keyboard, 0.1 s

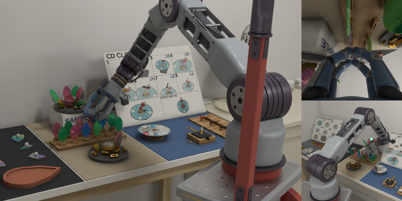R -192 612 1708, -58 70 -41, 56 -3 -83, 0, tips 18 -6 147, 18 10 147, -18 6 147, -18 -7 147. Base. Camera 1516, 1 30 95, 100 -4 0

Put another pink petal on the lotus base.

> r7 thumb 0 6 -4 index 0 -8 -5 middle 0 -8 -5 ring 0 8 -5
